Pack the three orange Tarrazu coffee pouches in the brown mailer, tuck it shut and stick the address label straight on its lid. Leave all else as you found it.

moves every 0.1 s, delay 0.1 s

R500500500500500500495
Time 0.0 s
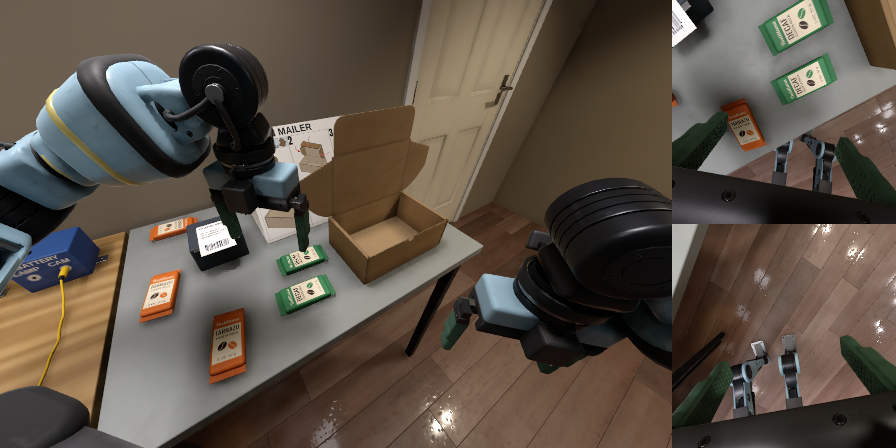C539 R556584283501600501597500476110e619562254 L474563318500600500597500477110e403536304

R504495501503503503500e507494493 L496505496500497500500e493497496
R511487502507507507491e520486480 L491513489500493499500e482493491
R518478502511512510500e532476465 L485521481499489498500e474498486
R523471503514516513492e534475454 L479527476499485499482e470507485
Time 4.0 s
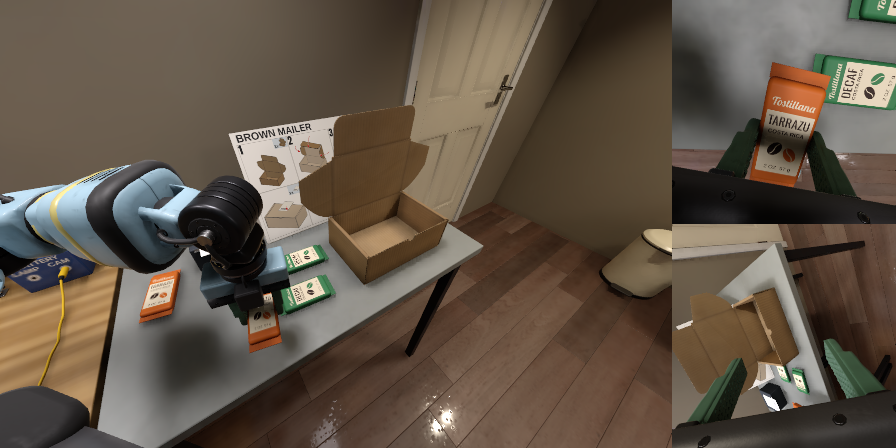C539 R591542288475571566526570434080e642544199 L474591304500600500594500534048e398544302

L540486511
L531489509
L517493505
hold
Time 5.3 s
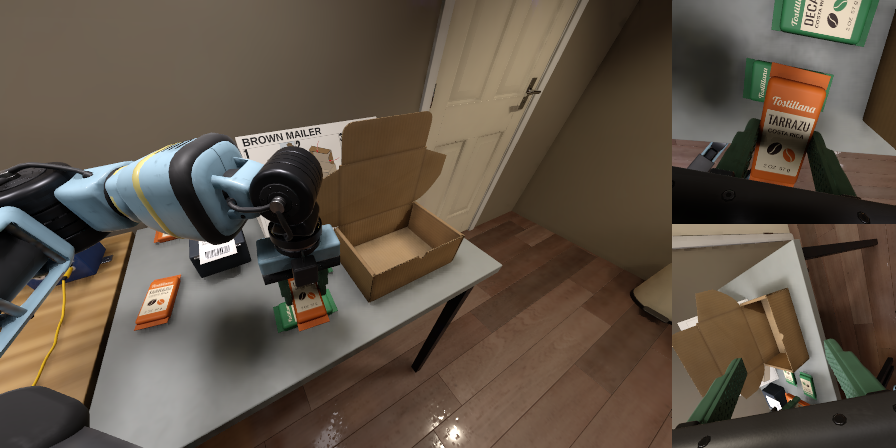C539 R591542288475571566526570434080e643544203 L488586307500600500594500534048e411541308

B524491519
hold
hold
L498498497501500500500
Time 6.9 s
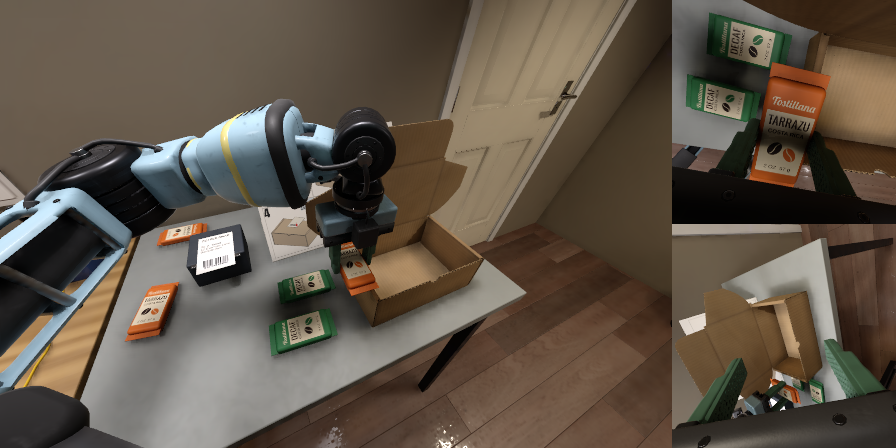C539 R591542288475571566526570434080e642544199 L513576319497600501594503535048e442534311

L542498522503497504500e551481489
L540508523502497501500e548495489
L535521523500498498500e539511491
L529531523499500495500e527517493
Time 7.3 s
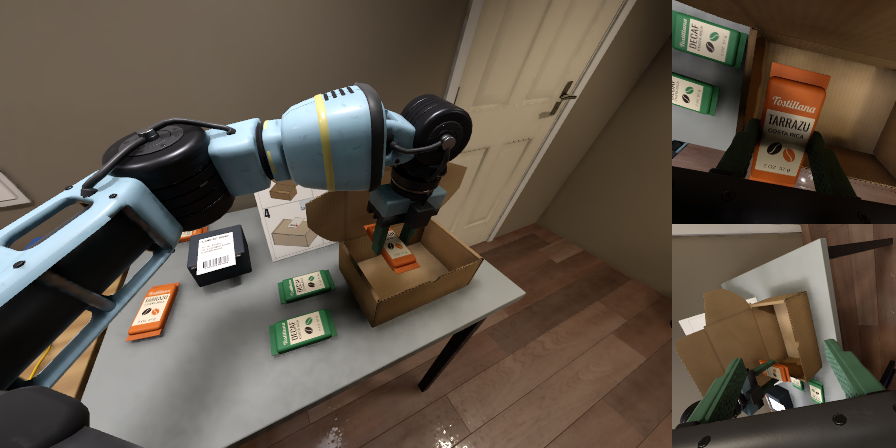C539 R591542288475571566526570434080e642544199 L529576328491600503592507539048e459530308

L523539520499501494500e519522495
L517542516499501494500e514526497
L510546509
L503544504
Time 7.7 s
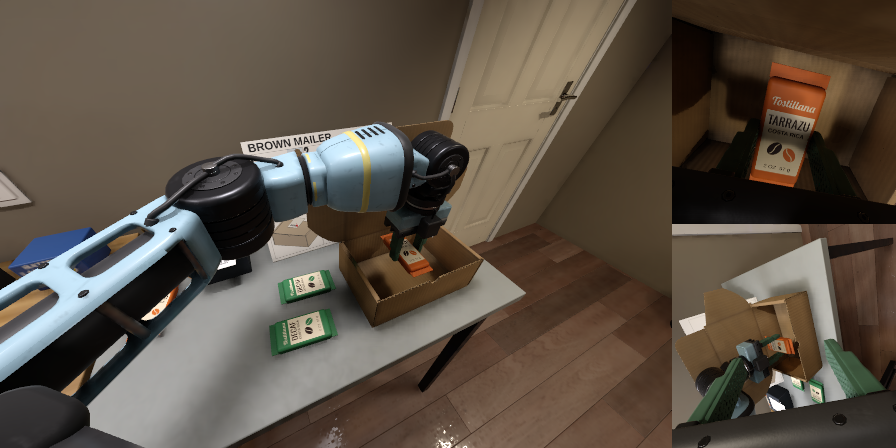C539 R591542288475571566526570434080e642544199 L540592336499600500592501539048e469540305

L500536501
L499526500
L500513500
L500504500
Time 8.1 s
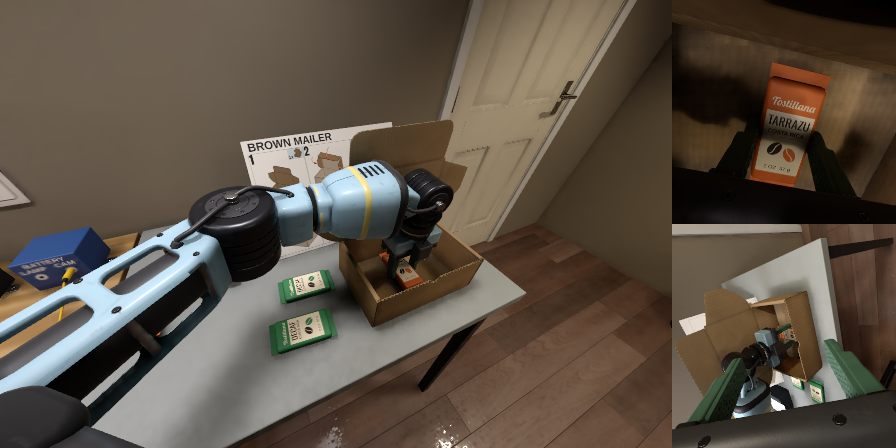C539 R591542288475571566526570434080e642544199 L540609337500600501592500539048e470549305

L500500500
L500500500499500500500
hold
hold
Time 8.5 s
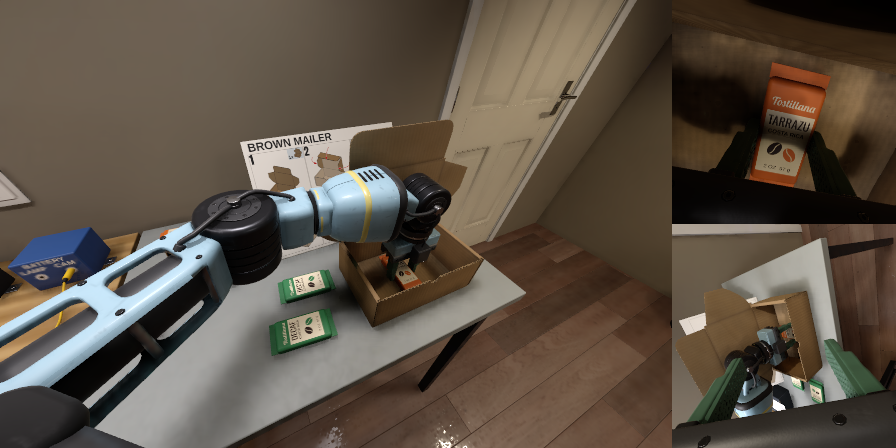C539 R591542288475571566526570434080e642544199 L540609337500600500592500539048e471549304

L500500500500500500522
hold
hold
hold
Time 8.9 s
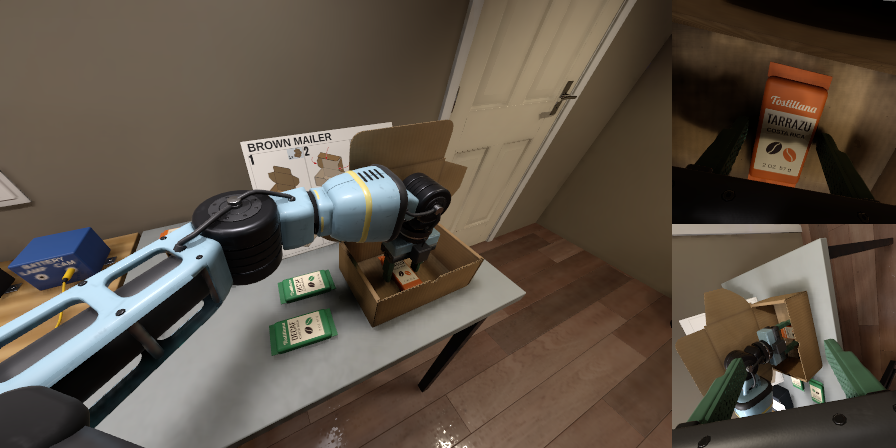C539 R591542288475571566526570434080e642544199 L540609337500600500592500539070e471549304

L500497500
L500484500
L500469500
L499457498501500500500
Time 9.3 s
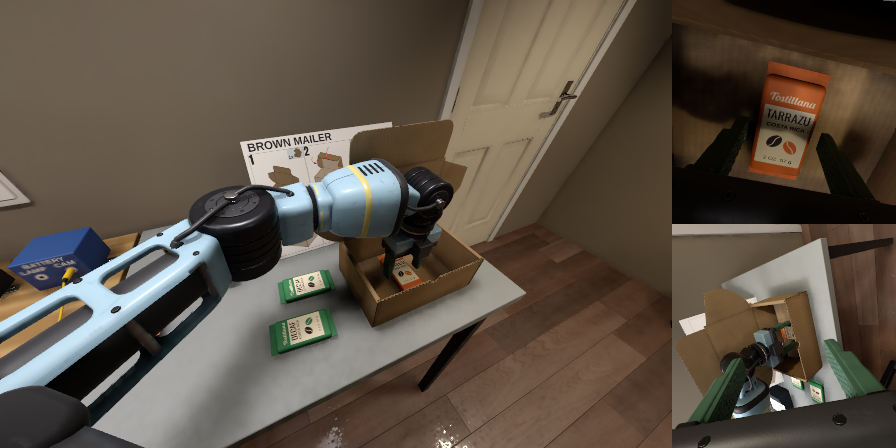C539 R591542288475571566526570434080e642544199 L540602337500600500592500539070e470545305

L495451495503501502500
L484455487507502504500
L473465480510502506500
L460478480508503505500
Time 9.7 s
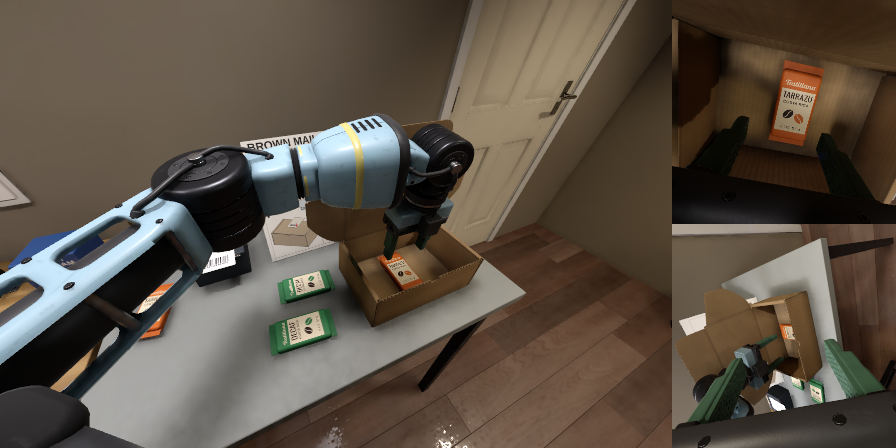C539 R591542288475571566526570434080e642544199 L534583332495599510593501537070e462533307

L451489482504504503500
L447496485502504501500
L447499486500503499500
L447501487499503499500
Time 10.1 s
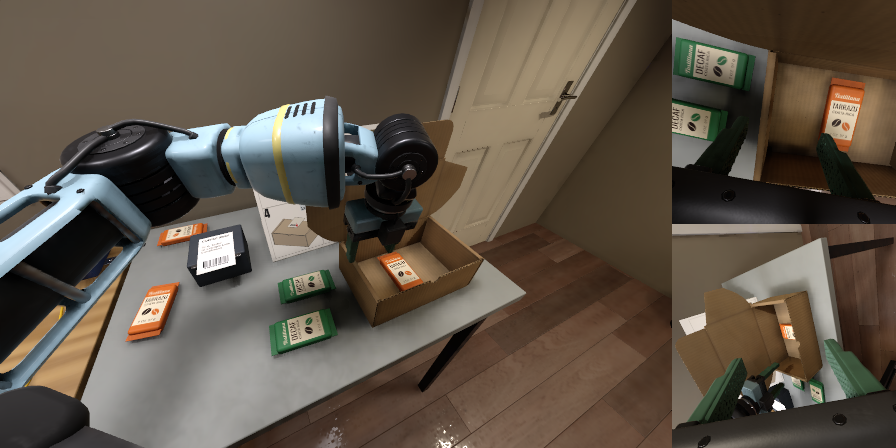C539 R591542288475571566526570434080e642544199 L512579325494599516595500532070e438531311

L446503488499503499503e444499496
L446504489500503500500e443500492
L446505489500503500500
L446506489500502500500
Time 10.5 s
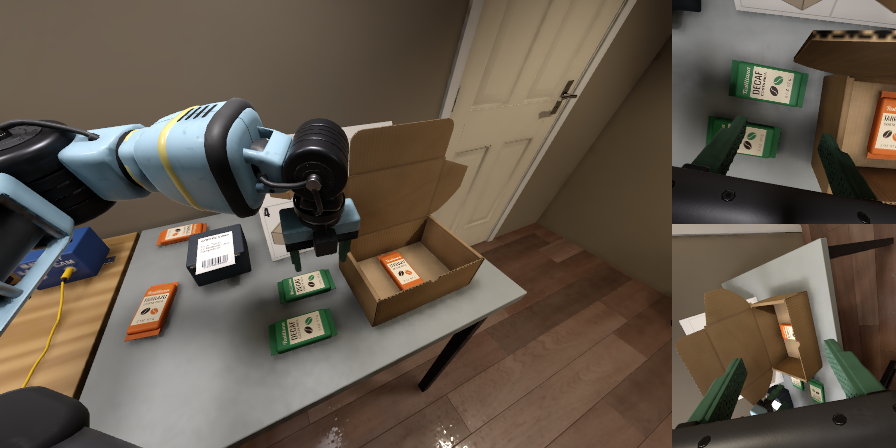C539 R591541288475571566526570434080e642544200 L488580320496598517596499527073e413530307

L446507490500502500503
L446508491
L446509491500501501500e448506471
L447509491501501501500
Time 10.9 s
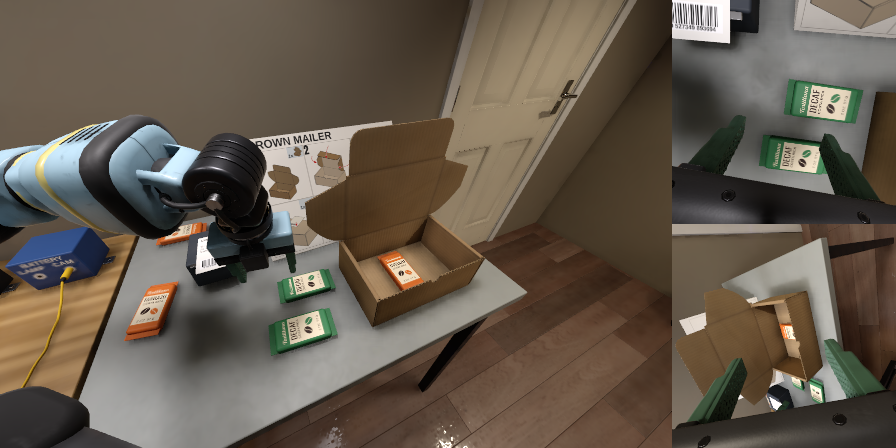C539 R591542288475571566526570434080e642544199 L464583315497598518597499525076e389534296

L447508491501501501503
L447509491501501501500
L447508492
L447509492501501501500
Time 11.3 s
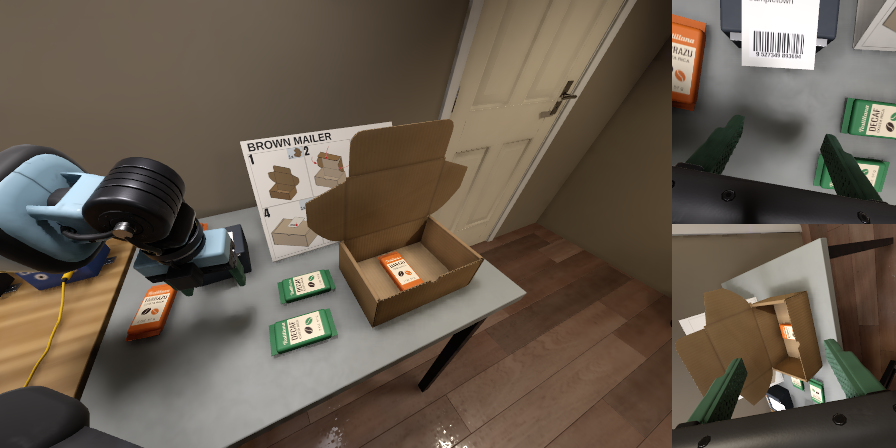C539 R591542288475571566526570434080e642544199 L441587312496598520597499523079e369540277

L447509492
L448509492501500501500
L448509493502500501500
L455508494502501501500
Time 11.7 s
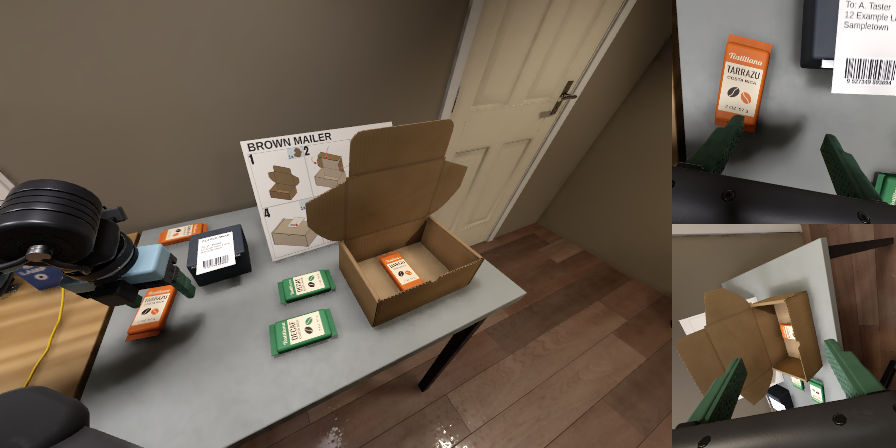C539 R591542288475571566526570434080e642544199 L417592308496597523598499522079e356544252

L464507495e490506461
L480504497e495504479
Le498502494
hold
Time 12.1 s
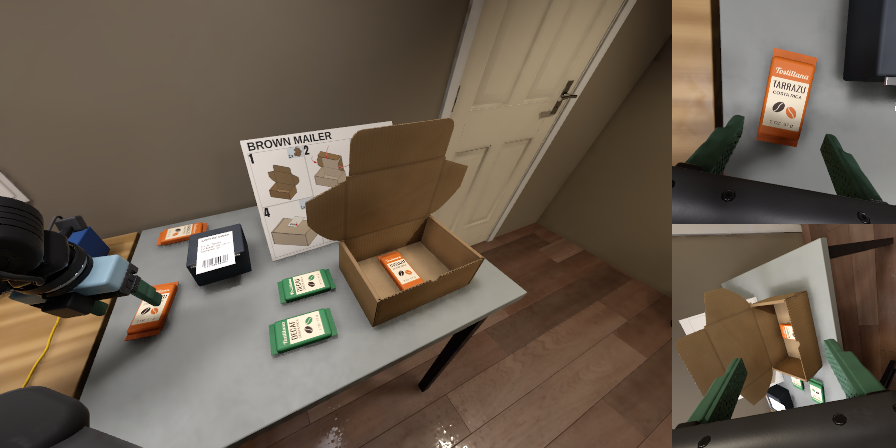C539 R591541288475571566526570434080e642544200 L407593307495597524598499521079e354545241

hold
L499507507500499500500
L497515514
L497525515500499500500
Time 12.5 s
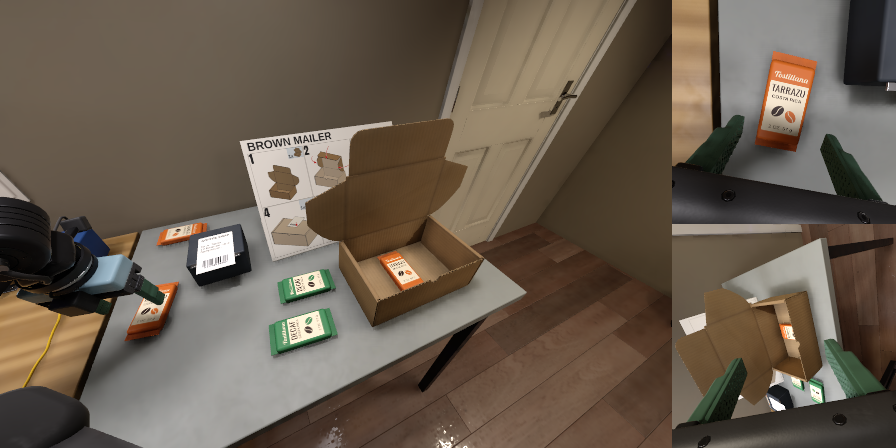C539 R591542288475571566526570434080e642544200 L406596310495597523597500522079e354545243

L497531512
L498528507
L499520504
L500510502
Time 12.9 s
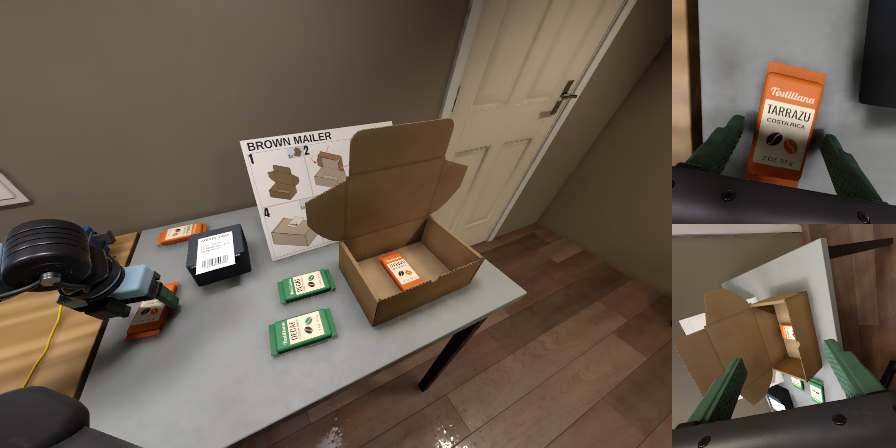C539 R591542288475571566526570434080e642544200 L406608314495597523597500523079e355545246

hold
hold
L500500500500500500466
hold
hold
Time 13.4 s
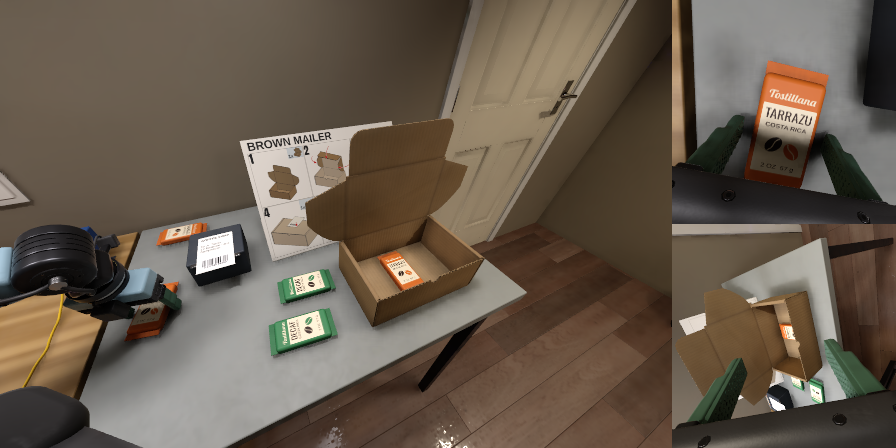C539 R591542288475571566526570434080e642544200 L406609314495597524597500523067e355545246

hold
hold
hold
hold
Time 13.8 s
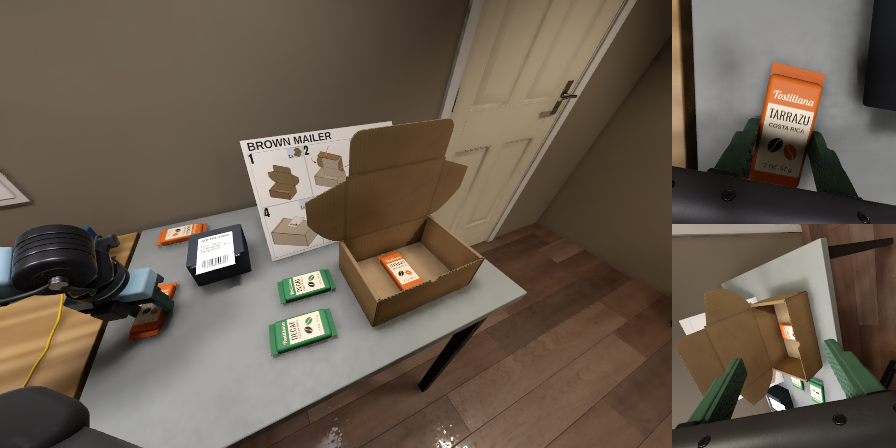C539 R591542288475571566526570434080e642544200 L406609314495597524597500523049e355545246

L500485499500500500494
L501469498
L506457497
L514453497500500501500
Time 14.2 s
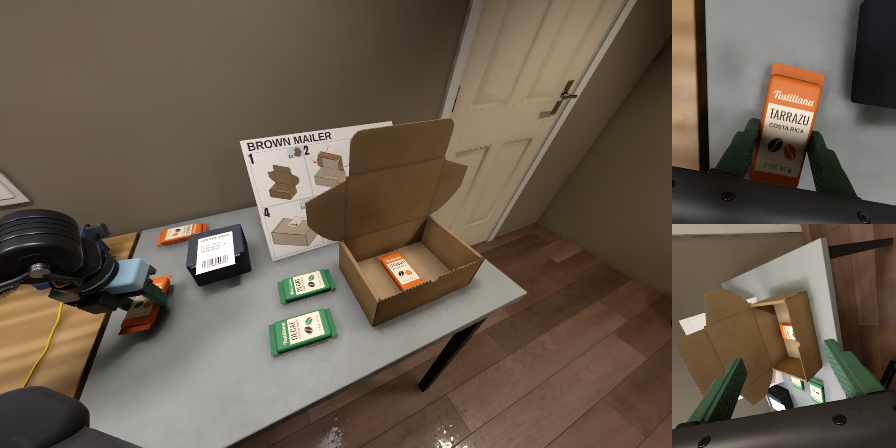C539 R591542288475571566526570434080e642544200 L407597313495597524597500523049e355545245

L527458498501500502500
L538464500501500502500
Re501500500 L544469500501499503500e519487549
L546473500e524482550
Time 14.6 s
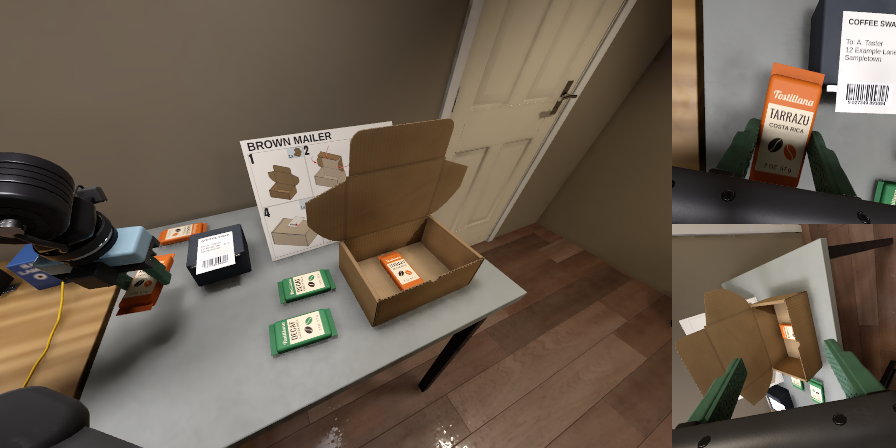C539 R591542288475571566526570434080e642545200 L422581312492596525597502523049e360542262

L548476500501499501500
L549479499501499501500
L551483499
L553487499500499499500e542480542
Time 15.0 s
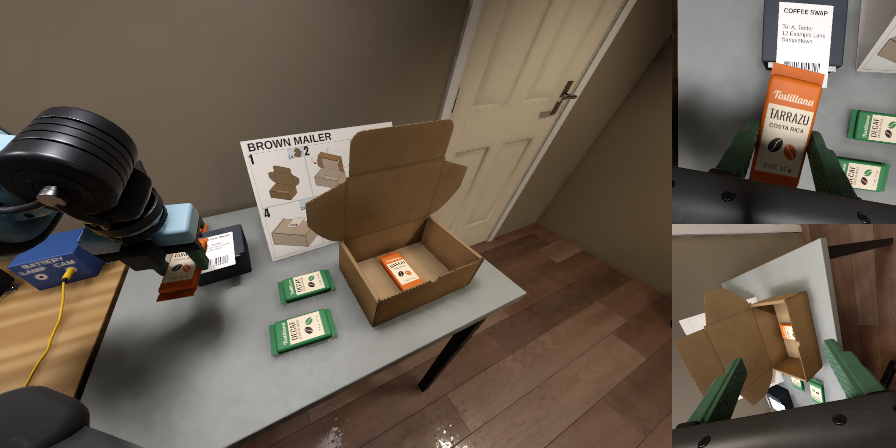C539 R591542288475571566526570434080e642545200 L444571312490596526597504525049e375533284

L554490499499499498500e544481537
L554492499499498497500e546483532
Re500497498 L554495499499498497500
L554497499499498496500
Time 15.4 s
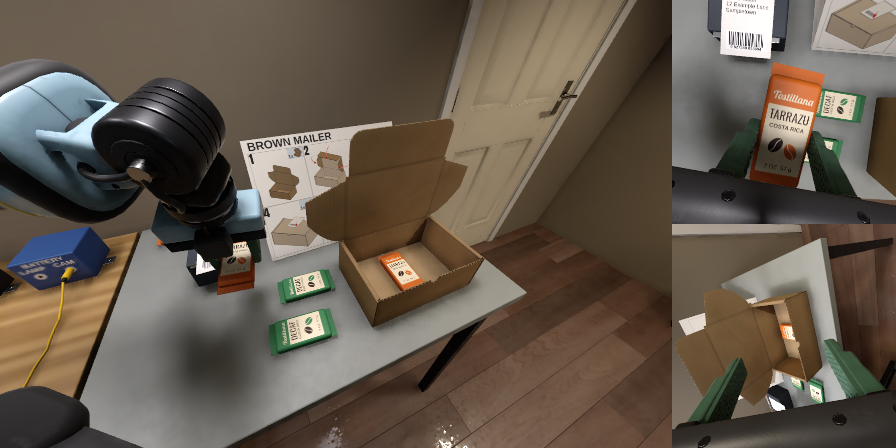C539 R591542288475571566526570434080e642545200 L468567311492597525596501527049e396525299

L554500501499498496500
L555502504500498497500
L554504507500498498500
L553507510499498498500
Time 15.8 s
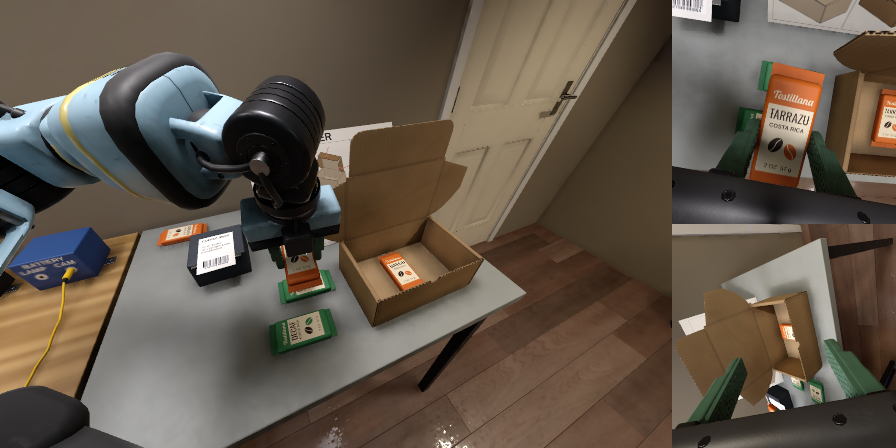C539 R591542288475571566526570434080e642545199 L489568312495597523595498530049e413524306

L551510514500498498500
L549512518500498499500e547502504
L548514522500498500500
L546516524501498501500
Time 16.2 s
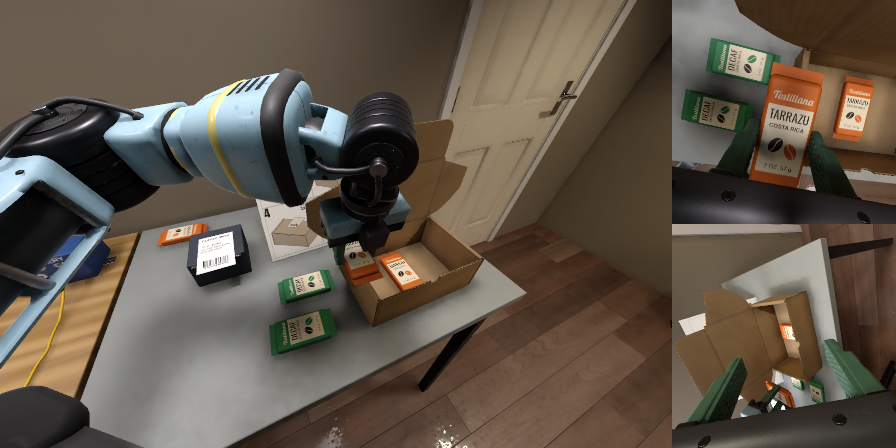C539 R591542288475571566526570434080e642544199 L512572319495598522594497534049e435525309

L543519526501498501500
L542520527501498501500
L540523528502498501500
L536528526502498501500
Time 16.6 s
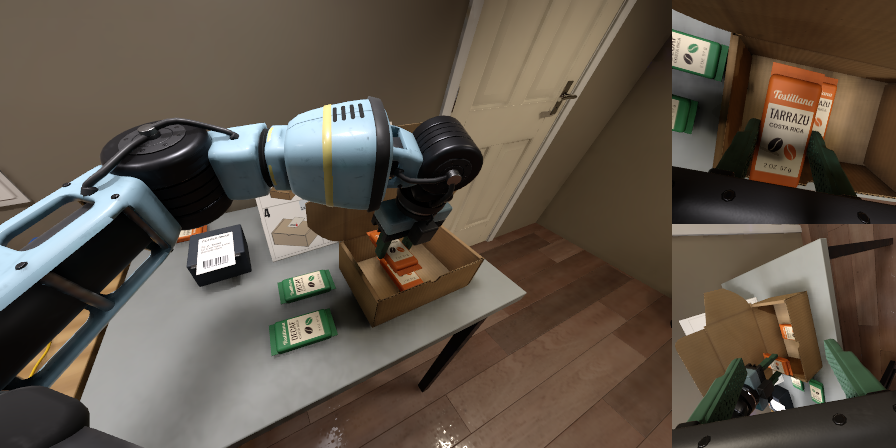C539 R591542288475571566526570434080e642545199 L534582331491597522593500538049e462531307

L524537519
L511544511501500500500
L503540506
L499530504
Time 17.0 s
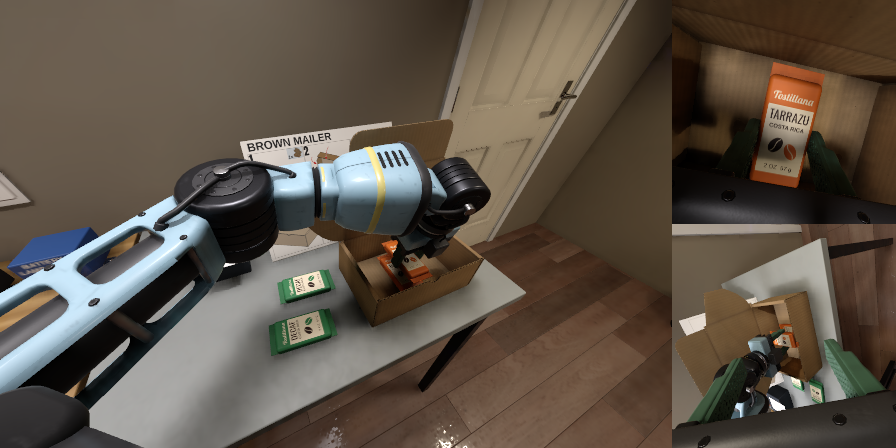C539 R591542288475571566526570434080e642544199 L541598336490597522592500539049e471539304

L498516502
hold
hold
hold
L500501500500500500522
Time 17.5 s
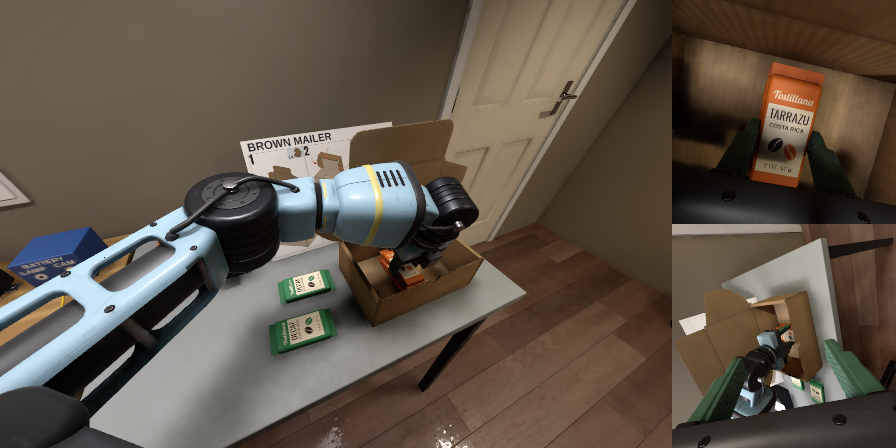C539 R591542288475571566526570434080e642545199 L540603337491597523592500539049e471543304

hold
hold
hold
L500497500
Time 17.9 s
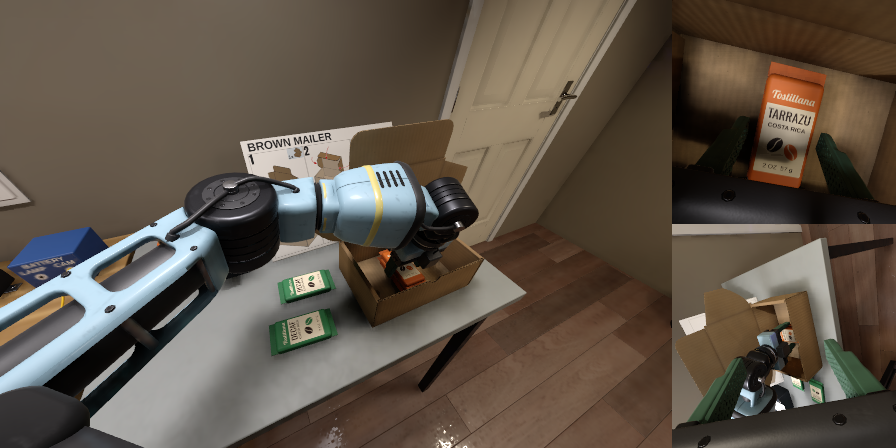C539 R591542288475571566526570434080e642544199 L540604337491597523592499539071e471543304

L501485499
L500471498
L494461496500499500500
L486458493500498499500
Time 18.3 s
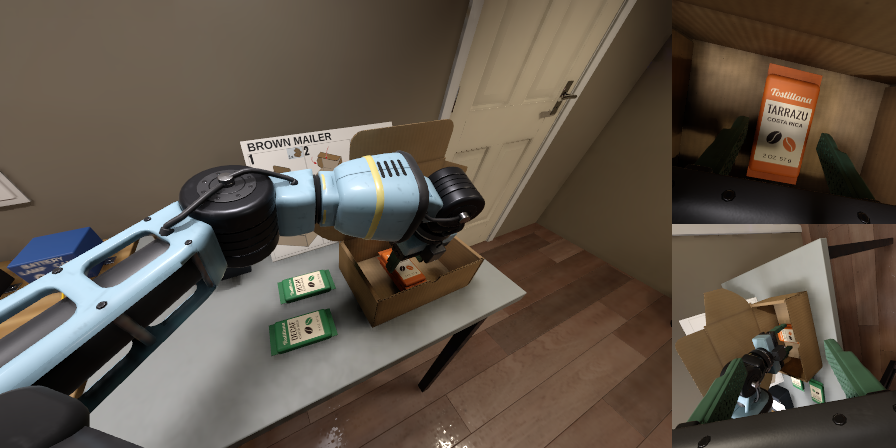C539 R591542288475571566526570434080e642544199 L540595336491597523592499539071e469537305

L473465489500497498500
L460475486499495498500
L453481485499494497500
L452484484499494497500
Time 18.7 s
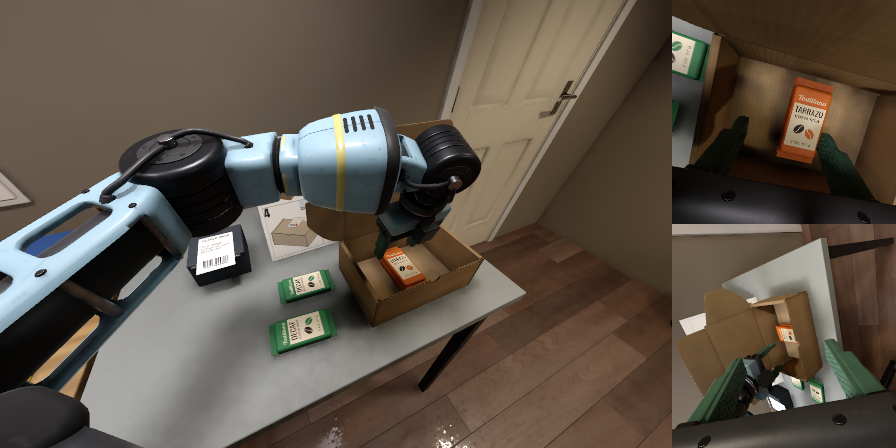C539 R591542288475571566526570434080e642544199 L527581331493597522590496544071e451530309

L452486483499494497500
L452488483499494497500
L451489485499494497500e448492496
L450489487499493497503e449495493
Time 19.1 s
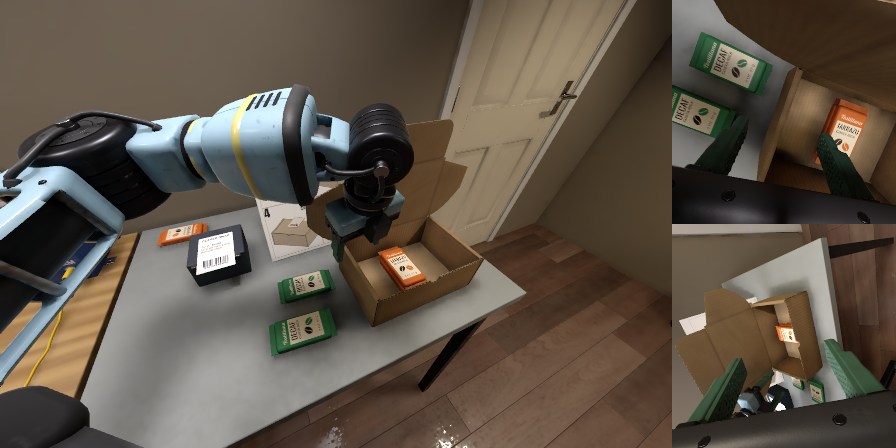C539 R591542288475571566526570434080e642545199 L505574324496598522585492552071e427527309

L449490489498491497500e448499490
L448492493498489497503
L448494498498487496500
L448495502497486496503
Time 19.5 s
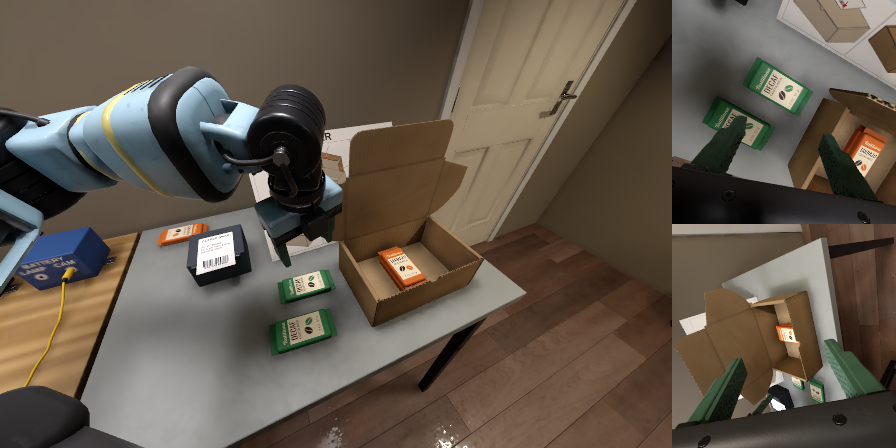C539 R591542288475571566526570434080e642544199 L483570320499598520576488564074e404528303

L448497506497484497500
L449500511497482497500e458508476
L451503516496481497500e464506476
L453504521496480497504
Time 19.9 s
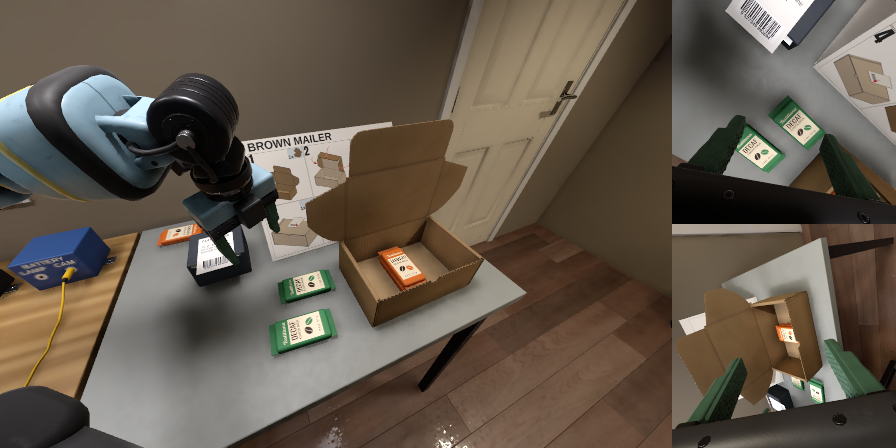C539 R591542288475571566526570434080e642545199 L460569324500599516557487581077e385531293

L455506525497479497500
L456509527497479498503
L458511529497480499500
L459512530497481499500
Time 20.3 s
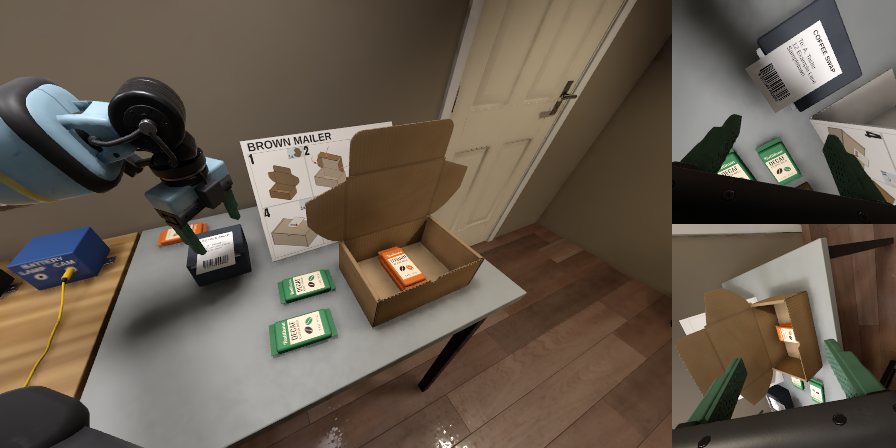C539 R591542288475571566526570434080e642544199 L440572335501599510528490596084e377535286

L459514530497483499500
L460515530498484499503e497503496
L461516531498484499500
L462515532498485500500
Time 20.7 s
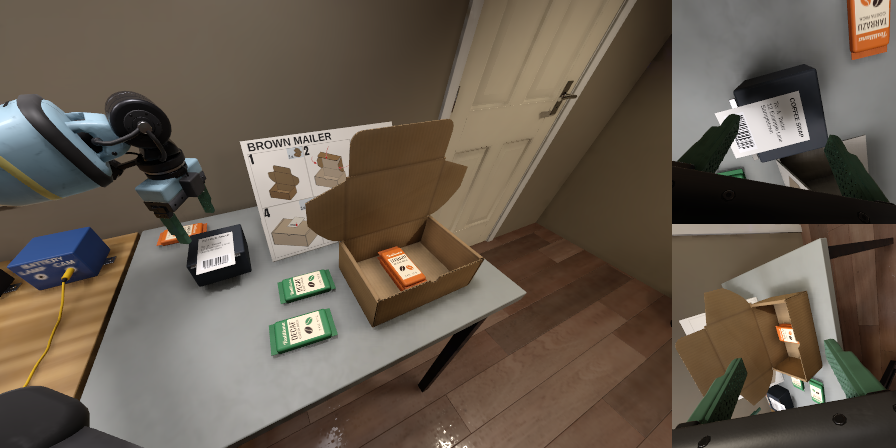C539 R591542288475571566526570434080e642544199 L422579348501600506501494600087e375538285

L462517533498486500500
L463518533499486500500
L464518533499486501500
L465518532499487501500
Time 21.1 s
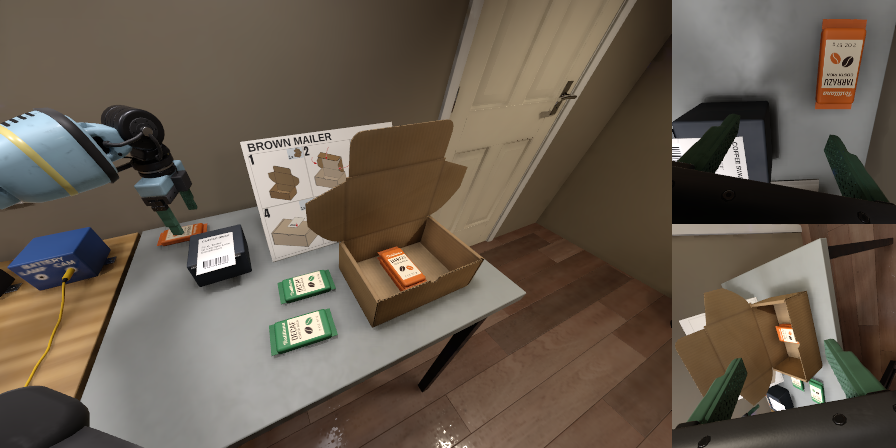C539 R591542288475571566526570434080e642545199 L405587362501600502479498598087e380540290

L470516529499489500500
L476512523500491501500
L487507513500495501500
hold
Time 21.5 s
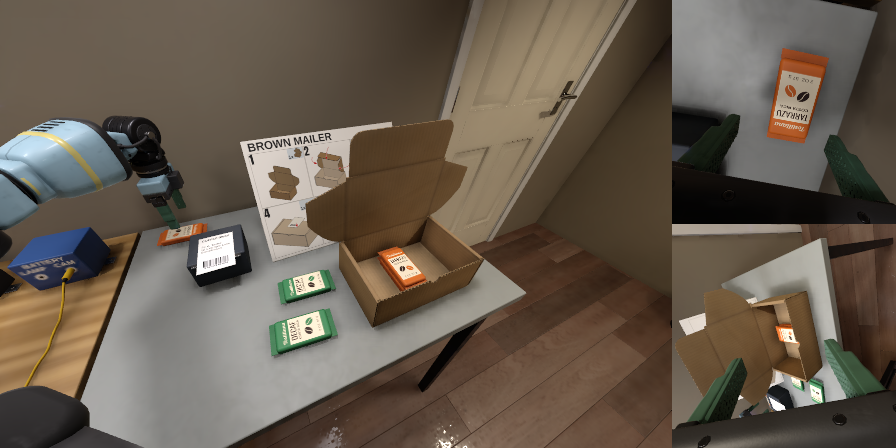C539 R591542288475571566526570434080e642544199 L392593373500600500463500593087e388542296

hold
hold
hold
hold
